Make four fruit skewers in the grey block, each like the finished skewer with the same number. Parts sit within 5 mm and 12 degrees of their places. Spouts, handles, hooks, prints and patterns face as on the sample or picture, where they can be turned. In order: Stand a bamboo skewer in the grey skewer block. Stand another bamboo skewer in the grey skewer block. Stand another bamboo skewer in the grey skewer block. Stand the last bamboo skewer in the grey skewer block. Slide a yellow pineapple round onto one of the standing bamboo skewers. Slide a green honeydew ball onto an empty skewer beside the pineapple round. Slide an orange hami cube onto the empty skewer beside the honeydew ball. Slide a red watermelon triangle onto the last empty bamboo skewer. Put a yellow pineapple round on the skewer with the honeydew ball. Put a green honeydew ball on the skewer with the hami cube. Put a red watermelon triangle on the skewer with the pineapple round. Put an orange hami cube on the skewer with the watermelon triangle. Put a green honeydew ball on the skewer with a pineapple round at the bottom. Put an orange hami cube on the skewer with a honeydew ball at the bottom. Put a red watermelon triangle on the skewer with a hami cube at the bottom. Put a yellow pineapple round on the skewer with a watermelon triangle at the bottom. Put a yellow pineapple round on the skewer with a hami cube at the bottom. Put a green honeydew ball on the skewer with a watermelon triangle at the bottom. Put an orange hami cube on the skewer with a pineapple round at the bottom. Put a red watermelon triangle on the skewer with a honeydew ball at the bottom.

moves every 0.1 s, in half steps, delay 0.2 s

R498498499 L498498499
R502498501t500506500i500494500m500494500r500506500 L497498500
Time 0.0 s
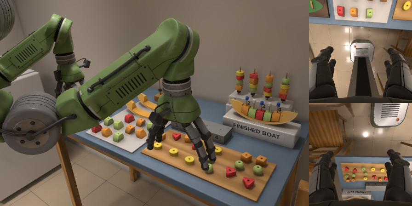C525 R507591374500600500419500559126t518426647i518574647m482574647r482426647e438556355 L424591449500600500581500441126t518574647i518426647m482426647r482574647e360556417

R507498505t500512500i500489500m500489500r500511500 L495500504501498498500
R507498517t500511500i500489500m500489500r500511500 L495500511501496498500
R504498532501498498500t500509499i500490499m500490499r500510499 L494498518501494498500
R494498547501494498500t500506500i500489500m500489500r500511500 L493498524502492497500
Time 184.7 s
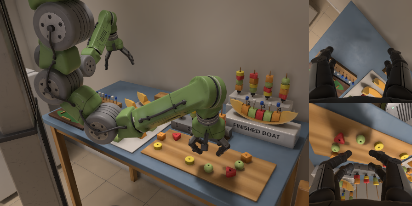C525 R533622417511592538404500527040t519472647i518528647m482528647r482472647e456590411 L441601598508598519599490508126t518574647i518426647m482426647r482574647e411579525

hold
R498500500
hold
hold
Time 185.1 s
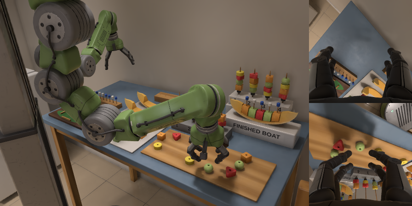C525 R532626415510592538404500526040t519472647i518528647m482528647r482472647e455591411 L441601598508598519599490508126t518574647i518426647m482426647r482574647e411579525

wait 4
R500502502
R500506504
R501510510
R503516514
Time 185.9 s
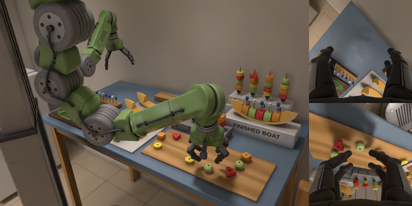C525 R532626415510592538404500527040t519472647i518528647m482528647r482472647e455591411 L441601598508598519599490508126t518574647i518426647m482426647r482574647e411579525

R503522512
R503524510
R502524506
R498522500
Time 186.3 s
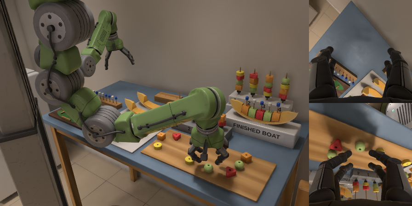C525 R533630418510592538404500526040t519472647i518528647m482528647r482472647e454593412 L441601598508598519599490508126t518574647i518426647m482426647r482574647e411579525

R498516498
R498510500t500503500i500497500m500497500r500503500
R498506500t500509500i500492500m500491500r500508500
R498506498t500512500i500488500m500488500r500512500
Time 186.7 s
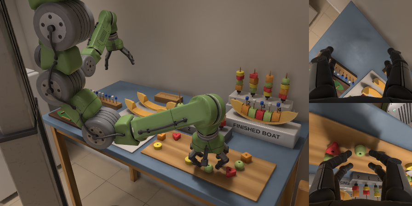C525 R533634418510592538404500526040t519472647i518528647m482528647r482472647e454594412 L441601598508598519599490508126t518574647i518426647m482426647r482574647e411579525

Rt500502499i500497499m500497499r500503499
Rt500505498i500492497m500492497r500508497
Rt500509496i500486495m500488495r500512495
Rt500512496i500484495m500485495r500515495
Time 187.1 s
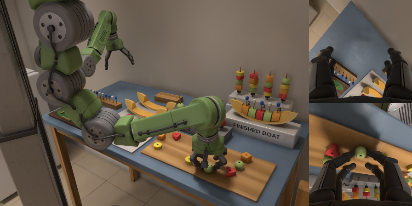C525 R533636418511592538404500526025t519480647i518521647m482519647r482481647e453595412 L441601598508598519599490508126t518574647i518426647m482426647r482574647e411579525

hold
Rt500512496i500485495
Rt500512496i500484495
hold
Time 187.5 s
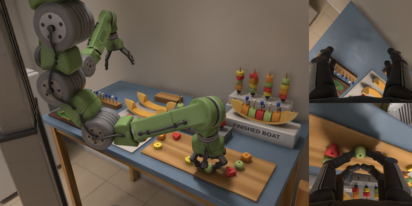C525 R533636418510592538404500527022t519481646i518519646m482507642r482493642e453595412 L441601598508598519599490508126t518574647i518426647m482426647r482574647e411579525

R498498500
R498490500
R498480500
R500464504
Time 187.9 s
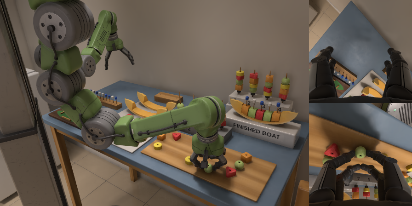C525 R533636418510592538404500527021t519482646i518519646m482506642r482493642e453595412 L441601598508598519599490508126t518574647i518426647m482426647r482574647e411579525

R501450514
R506440532500502500500
R509432551500506500500
R509430571500512500500
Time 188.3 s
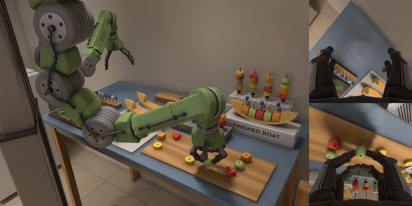C525 R533628420511592538404500527021t519482646i518519646m482506642r482493642e454593412 L441601598508598519599490508126t518574647i518426647m482426647r482574647e411579525

R512432583500516500500
R514434587502520500500
R514436589502522500500
R512438589502522500500
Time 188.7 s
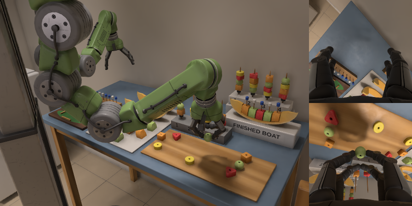C525 R536614435514592536406501535021t519482646i518519646m482506642r482493642e458590415 L441601598508598519599490508126t518574647i518426647m482426647r482574647e411579525

R514440589502522500500
R514442589502522500500e536472535 Le500502500
R514444587502520500500
R513454575502516500500
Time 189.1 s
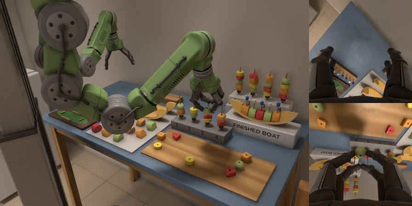C525 R539600455520592533414500550021t519482646i518519646m482506642r482493642e465587420 L441601598508598519599490508126t518574647i518426647m482426647r482574647e411579525

R514466561500510500500
R513480545
R510490531502502498500
R505496514
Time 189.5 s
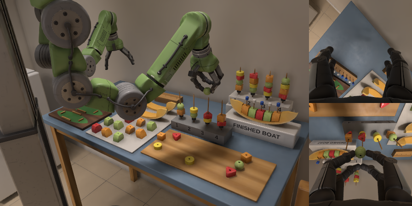C525 R543590472523592530420500560021t519482646i518519646m482506642r482493642e473581429 L441601598508598519599490508126t518574647i518426647m482426647r482574647e411579525

R500498504
R498500498
hold
hold
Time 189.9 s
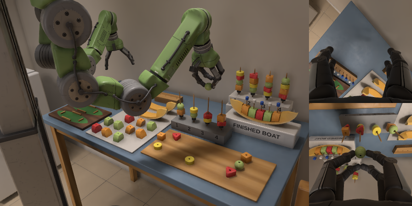C525 R544589477524592531421500561021t519482646i518519646m482506642r482493642e475580431 L441601598508598519599490508126t518574647i518426647m482426647r482574647e411579525

hold
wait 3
R500510498
R500522498
R500526498
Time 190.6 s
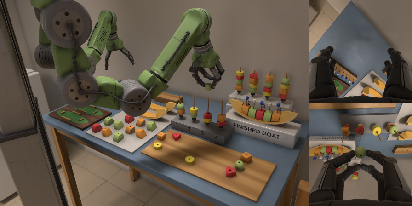C525 R544589476524592531421500561021t519482646i518519646m482506642r482493642e475580431 L441601598508598519599490508126t518574647i518426647m482426647r482574647e411579525

R500526498
R500526498
R498526498
R496530498
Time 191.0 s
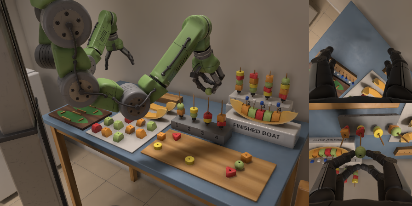C525 R545595477524592531421500561021t519482646i518519646m482506642r482493642e474584431 L441601598508598519599490508126t518574647i518426647m482426647r482574647e411579525

R494536498
R494546498
R494554498
R492556497
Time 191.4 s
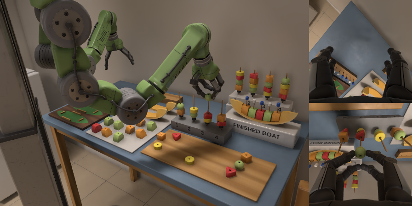C525 R544601476524592531421500561021t518482646i518519646m482506642r482493642e472587429 L441601598508598519599490508126t518574647i518426647m482426647r482574647e411579525

R492554497
R494542498
R496528498t500508497i500487495
R498512498t500503499i500496499m500499500r500501500
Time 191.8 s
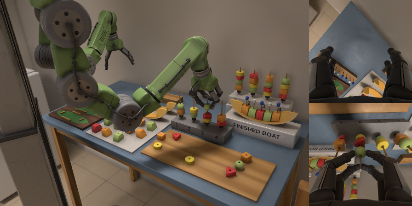C525 R543612476524592531421500561021t518482646i518519646m482506642r482493642e468591428 L441601598508598519599490508126t518574647i518426647m482426647r482574647e411579525

R498502498t500499500i500501500m500501500r500499500
Rt500499500
Rt500498500i500502500m500502500r500498500
Rt500498500i500502500m500503500r500497500
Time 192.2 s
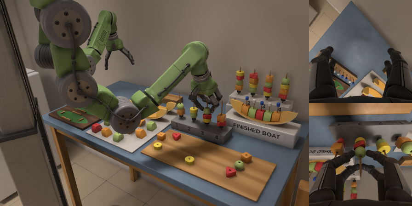C525 R543615476524592531421500561024t518481646i518520646m482507642r482492642e467592427 L441601598508598519599490508126t518574647i518426647m482426647r482574647e411579525

Rt500495500i500505500m500508501r500492501
Rt500495500i500505500m500512503r500488503
Rt500497500i500503500m500512503r500488503
Ri500500501m500509503r500491503
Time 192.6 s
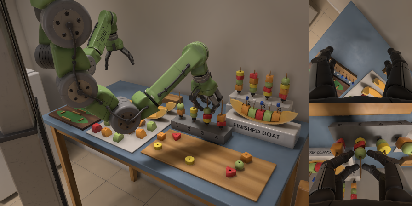C525 R543615476524592531421500561032t518476646i518524646m482512643r482487642e466593427 L441601598508598519599490508126t518574647i518426647m482426647r482574647e411579525

R498492498i500499500m500506502r500494502
R498484498i500499500
R500470498m500502501
R500460496
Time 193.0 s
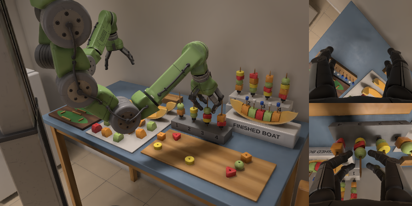C525 R543614476524592531421500561035t518474646i518525647m482523646r482477646e466592427 L441601598508598519599490508126t518574647i518426647m482426647r482574647e411579525

R499454486m500501500
R498456472500502500500t500499500i500501500m500502500r500498500
R501462452500506500500
R504470436500510502500
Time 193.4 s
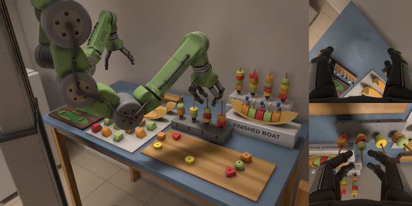C525 R543605474524592531421500561035t518474646i518525646m482525647r482476646e469590428 L441601598508598519599490508126t518574647i518426647m482426647r482574647e411579525

R509482420500516502500i500501500
R514494411500522500500
R520510409500526500500
R526526412498528500500
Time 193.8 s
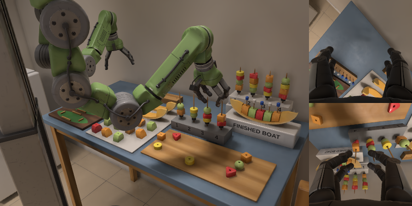C525 R545600459527592529428500569037t518474646i518526647m482526647r482474646e469588424 L441601598508598519599490508126t518574647i518426647m482426647r482574647e411579525

R536540416498528500500
R542552421498526500500
R543560429500522500500
R542562437500518498500
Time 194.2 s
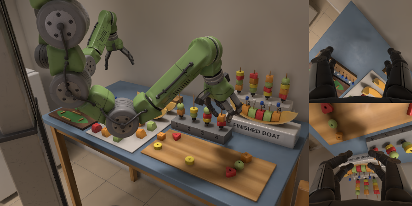C525 R552607440532592523443500582037t518474646i518526647m482526647r482474646e468590419 L441601598508598519599490508126t518574647i518426647m482426647r482574647e411579525

R539556451498514498500
R533550464498508498500
R523540480500504498500
R517530489
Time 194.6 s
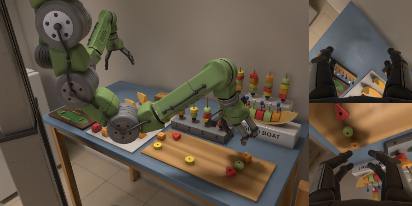C525 R562620428534592518454500589037t518473646i518526647m482526647r482474646e469593416 L441601598508598519599490508126t518574647i518426647m482426647r482574647e411579525

R510516495
R504506498
hold
hold
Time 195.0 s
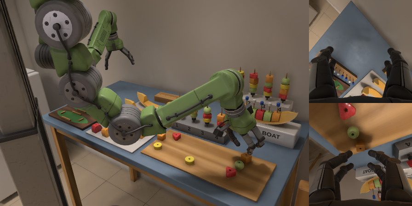C525 R565626425535592518455500589037t518473646i518526647m482526647r482474646e471594415 L441601598508598519599490508126t518574647i518426647m482426647r482574647e411579525

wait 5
R500500500
R504504502
R508510505
R510516507
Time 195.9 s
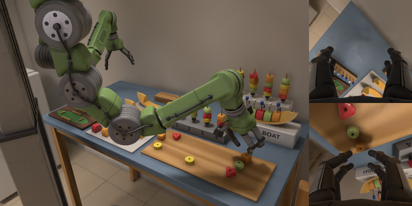C525 R565626425535592518455500589037t518473646i518526647m482526647r482474646e471594415 L441601598508598519599490508126t518574647i518426647m482426647r482574647e411579525

R510522505500498500500
R508524503
R504524502
R500522500
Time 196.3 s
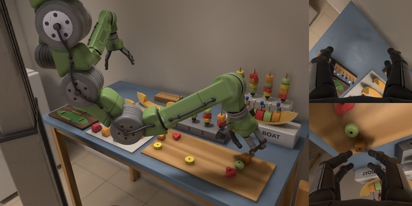C525 R568630427535592518454500589037t518473646i518526647m482526647r482474646e472594415 L441601598508598519599490508126t518574647i518426647m482426647r482574647e411579525

R496516498500500500500
R498508498t500502500i500497500m500497500r500502500
R498506500t500508500i500492500m500492500r500508500
R498504500t500511500i500488500m500488500r500511500
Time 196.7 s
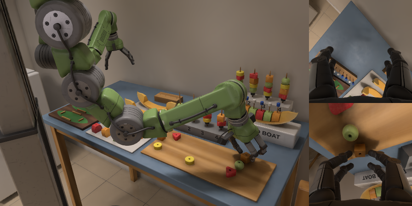C525 R568634427535592518454500589037t518473646i518526647m482526647r482474646e471595415 L441601598508598519599490508126t518574647i518426647m482426647r482574647e411579525

Rt500501500i500498500m500498500r500502500
Rt500504499i500492498m500492498r500507498
Rt500508497i500487495m500489495r500511496
Rt500511496i500483494m500485494r500515495
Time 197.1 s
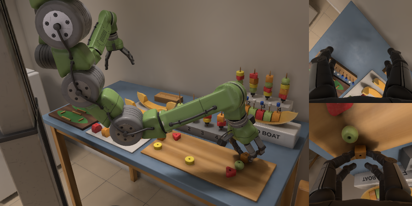C525 R568636427535592518454500589023t518480647i518520647m482518647r482482646e471595415 L441601598508598519599490508126t518574647i518426647m482426647r482574647e411579525

Ri500485494
Rt500512496i500483494m500493498r500507498
hold
hold
